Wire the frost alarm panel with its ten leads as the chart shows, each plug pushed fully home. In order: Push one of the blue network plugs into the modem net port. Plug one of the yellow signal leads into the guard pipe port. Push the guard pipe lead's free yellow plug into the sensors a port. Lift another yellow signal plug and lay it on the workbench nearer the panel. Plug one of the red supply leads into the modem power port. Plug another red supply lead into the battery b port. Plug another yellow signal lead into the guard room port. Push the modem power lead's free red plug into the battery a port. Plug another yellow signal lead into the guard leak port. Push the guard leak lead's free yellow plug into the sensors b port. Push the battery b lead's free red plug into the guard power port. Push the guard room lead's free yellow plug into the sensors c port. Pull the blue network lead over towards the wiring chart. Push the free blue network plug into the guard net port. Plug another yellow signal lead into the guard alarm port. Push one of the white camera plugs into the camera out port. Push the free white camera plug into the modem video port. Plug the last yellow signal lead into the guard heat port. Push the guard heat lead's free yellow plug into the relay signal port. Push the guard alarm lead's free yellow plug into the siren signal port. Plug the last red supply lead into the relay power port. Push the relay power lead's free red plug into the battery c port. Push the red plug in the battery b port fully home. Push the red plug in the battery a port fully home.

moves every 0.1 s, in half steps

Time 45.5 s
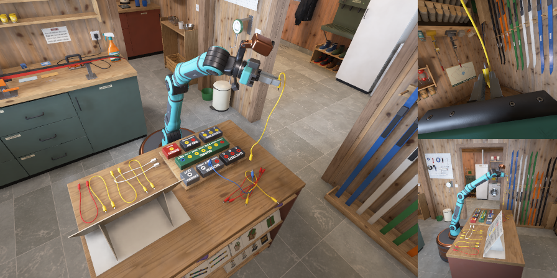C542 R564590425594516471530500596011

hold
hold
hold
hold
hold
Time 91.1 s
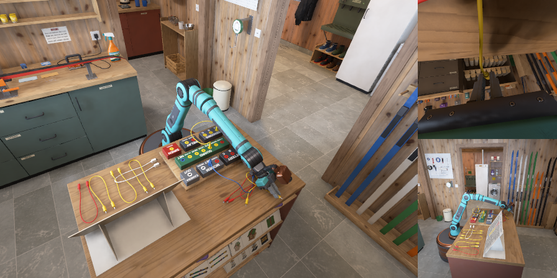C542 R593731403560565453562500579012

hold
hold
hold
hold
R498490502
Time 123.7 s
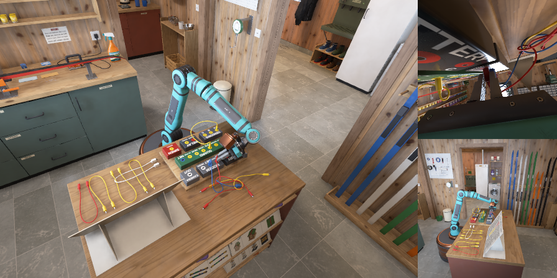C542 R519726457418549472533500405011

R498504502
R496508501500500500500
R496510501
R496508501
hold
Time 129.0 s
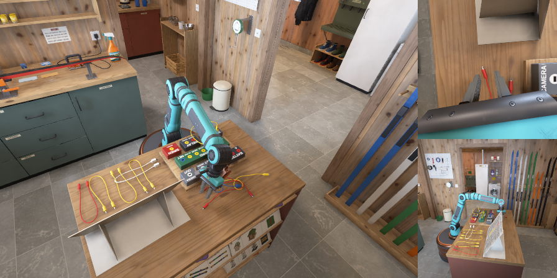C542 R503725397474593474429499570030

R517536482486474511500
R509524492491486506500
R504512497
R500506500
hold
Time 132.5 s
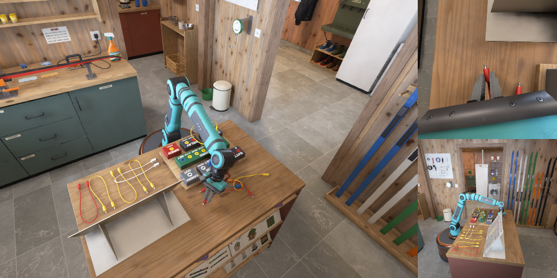C542 R506732395473591467423500564011

hold
hold
R496490503500502500500
R497482505502504498500
R497468513505514495500
R496454521510524490500
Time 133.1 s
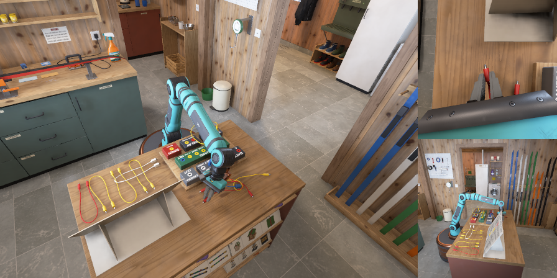C542 R506729396473591470426500567011

R494438532515542483500
R495426542519556475500
R497416554522570467500
R501412563522580461500
R514418575517588455500
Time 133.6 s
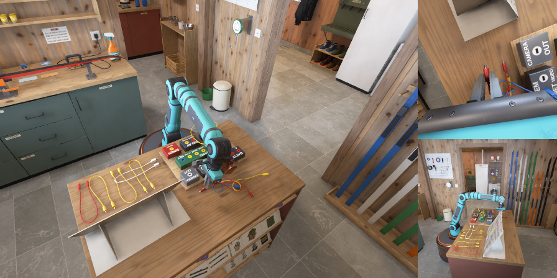C542 R505714405484598492461501592011

R528430584513592454500
R548446594507594456500
R562460601501594457500
R574474607496596460500
R581482612490596461500
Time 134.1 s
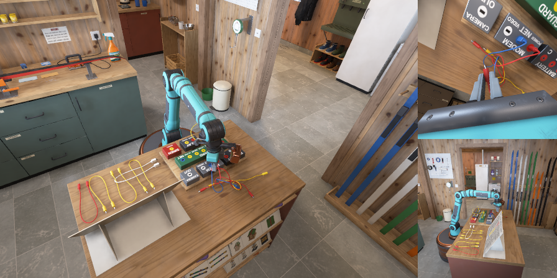C542 R516705424511599496527501596011

R585486613484598464500
R585488611481598467500
R582488609477596470500
R578488606474594473500
R569490602468588476500
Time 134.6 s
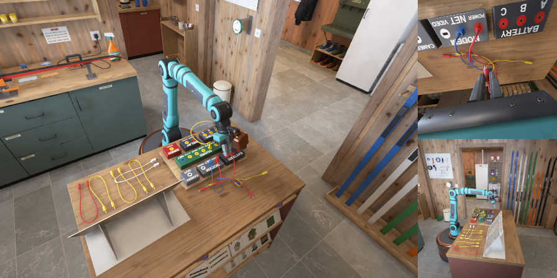C542 R533703446520593470582501557011

R561494595465582479500
R550500590457572482500
R540506582452562484500
R529512578444554487500
R517524572436546489500
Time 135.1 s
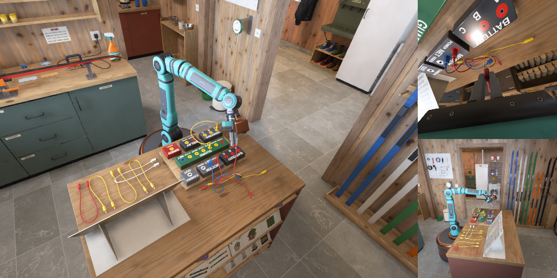C542 R542704463507576435599501512011

R510536565433536492500
R503548554436528495500
R501554543449520499500
R500556529465512499500
R499550516480506500500
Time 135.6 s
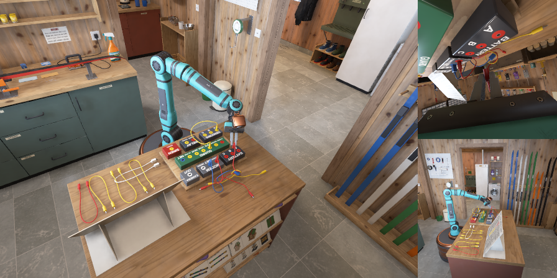C542 R543714472496548412600500495011

R498538509
R497526505496502501500
R498514502
hold
R498502500
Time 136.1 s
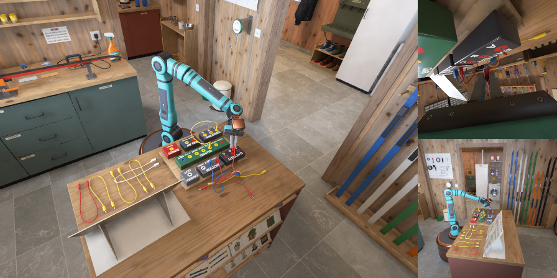C542 R543720473494544410600500494011

hold
hold
hold
hold
hold
R496498503
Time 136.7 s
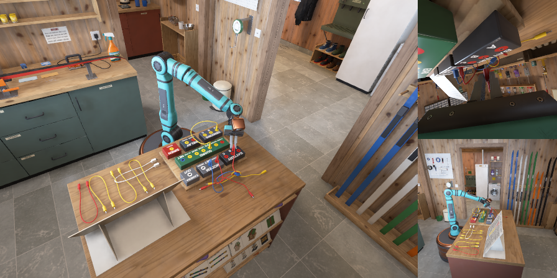C542 R543720473494544411600500494011

hold
hold
R496496501
hold
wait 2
R498498500
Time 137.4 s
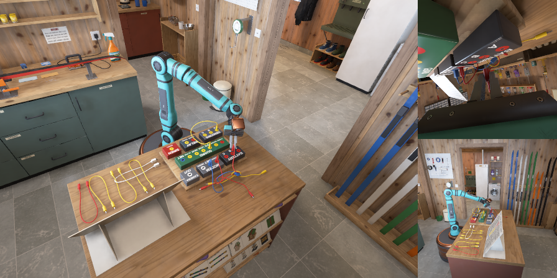C542 R543720473494544411600500494011

R500504500502500498500
R500508498504500497500
R500512498
R498512500
R498512502
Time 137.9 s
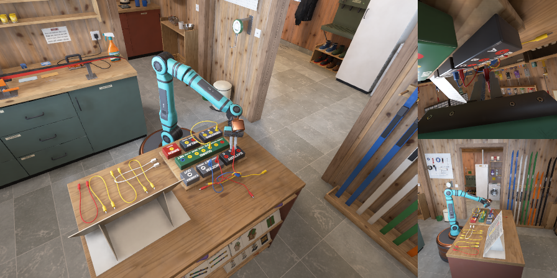C542 R543722473495546411600499494011

R496512503
R498510500
R498510500
R498510500
R498514502
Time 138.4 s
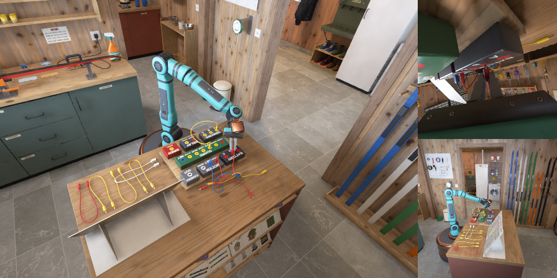C542 R543724473495545411600499494011

R498518500
R498522500
R496520501
R496522501
R498498500502500500500
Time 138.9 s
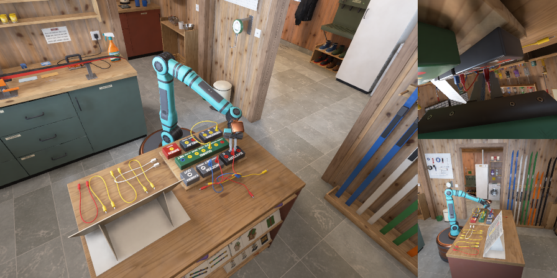C542 R543726473495544410600499494012

R498494500504500501500
hold
hold
hold
hold
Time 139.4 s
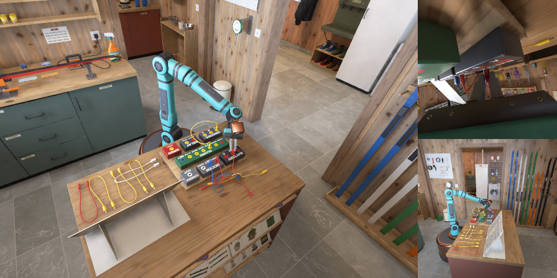C542 R543725473495546411600500494012

R496496503500500500500
hold
hold
hold
R496490503
R496486503
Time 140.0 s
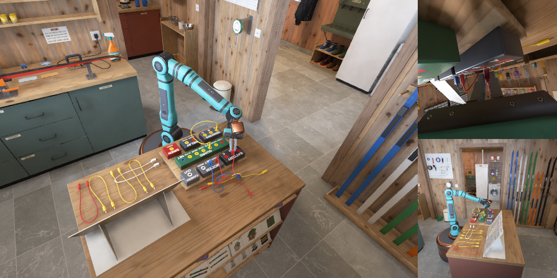C542 R543725473495546411600500494012

R493480508
R490478510
R486484509502500502500
R483490506
R486496493
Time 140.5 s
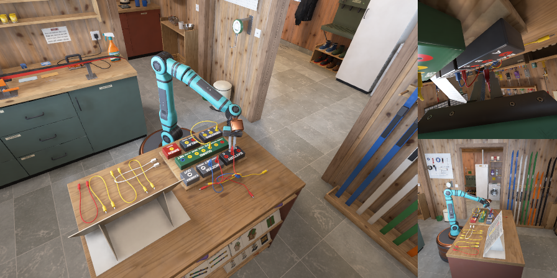C542 R542722474495546411600500494012

R492496483
R506496478
R515496483
R523498495
R524498507
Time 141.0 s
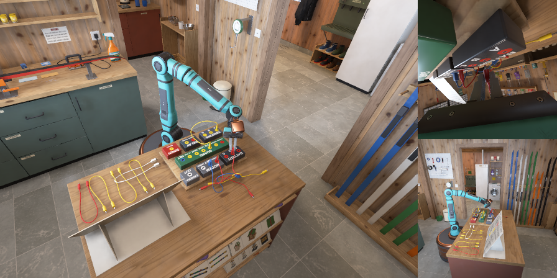C542 R543722471495547412600500494012

R516498519498500498500
R503496526
R491496526
R482496522500500500500
R479498508
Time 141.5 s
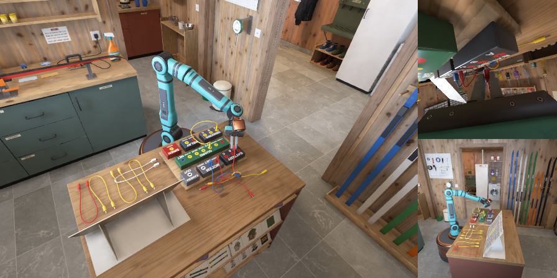C542 R544722475495546411600500494012

R483498497
R492498489
R500498490
R502496491
hold
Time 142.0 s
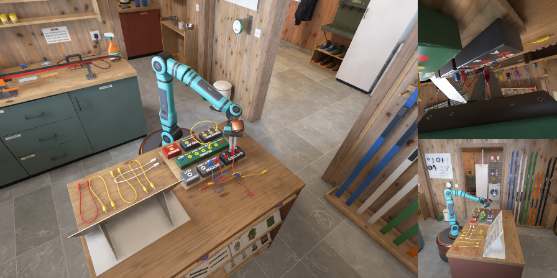C542 R542722473494546411600500494012

R500496498
hold
hold
R498498502494500499500
R501498504482500500500
R501500506472500502500
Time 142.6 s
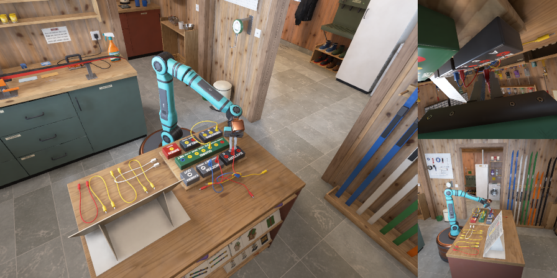C542 R543722473495544410600500494012

R501502506474500501500
R499506504
R498508502
R496512501
R498512500
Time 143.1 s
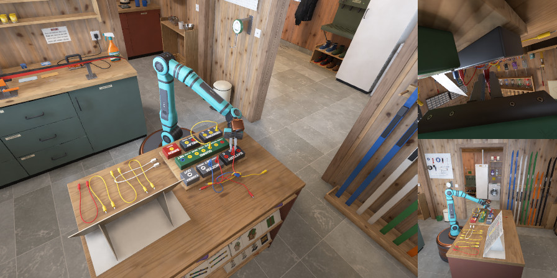C542 R543724474494533406600500494012

R498512500
R498514500
R498516500
R498518500
R498520500
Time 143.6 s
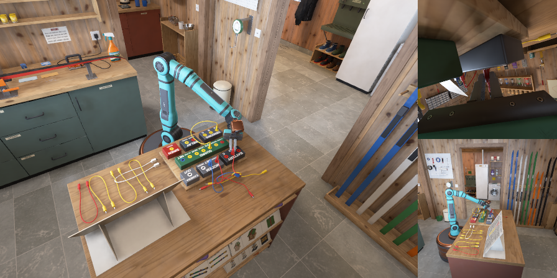C542 R543726474494532405600499494012

R498522500
R498518500
hold
R498498500500500500500
hold
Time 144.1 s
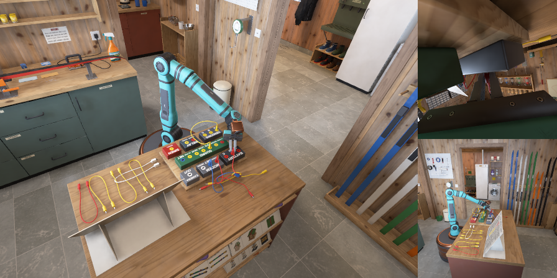C542 R543727474494530405600499494012

hold
hold
hold
hold
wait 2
R498496502500500500512
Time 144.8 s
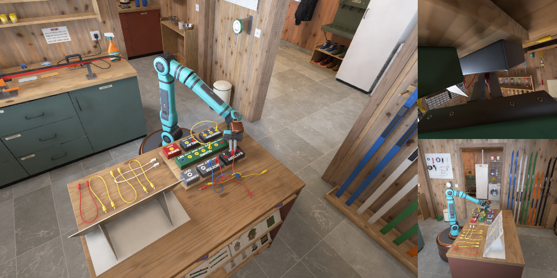C542 R543727474494531405600500494012

hold
hold
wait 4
R499494506
R498488511
R500478518
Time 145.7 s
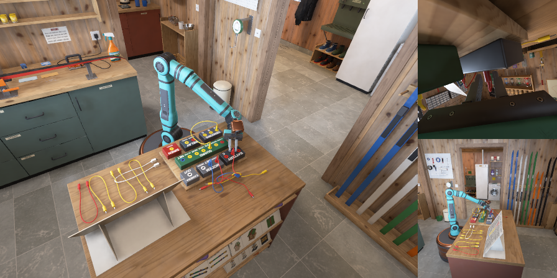C542 R543726474494531405600500494024

R499468525
R500448529
R502430528504498499500
R508414521512492498500
R517408511524484499509
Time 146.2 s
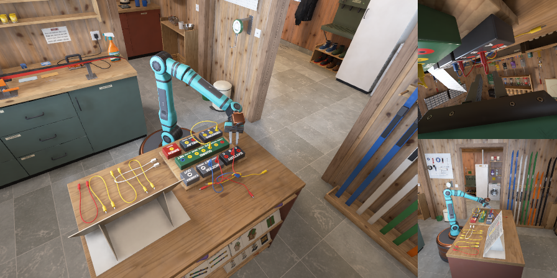C542 R544715479496534406600500496024

R526408497539476500500
R536412486550466504500
R544426478555456507500
R552440475555448509500
R555456472547440510500
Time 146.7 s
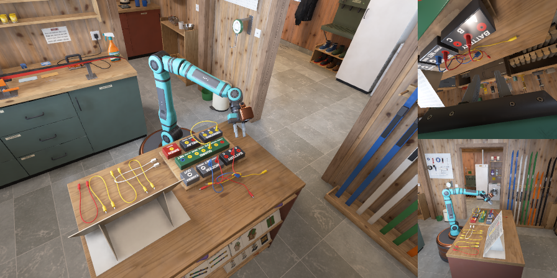C542 R553700476516565426597501522033

R558470467539432510500
R560484463528426508500
R559496461518420506500
R559506459509418506500
R559512459505416505500
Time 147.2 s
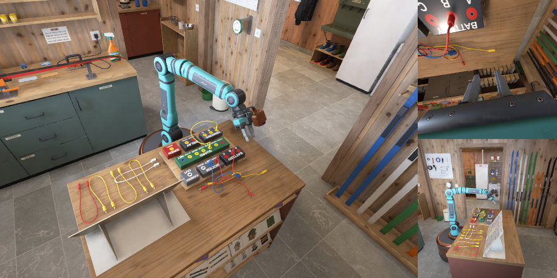C542 R565698468543578454573501569033

R556514457505414503500
R556518457502412502500
R554524458502408500500
R555532460499404496500
R553540460500402492500
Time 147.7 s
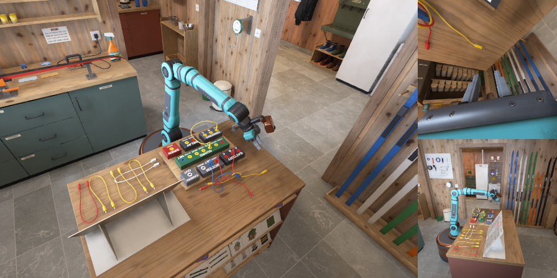C542 R577702459560579488518501598033

R549548463501400485500
R544556466504400481500
R537562470506404478500
R532566475510412479500
R525564481511424483500
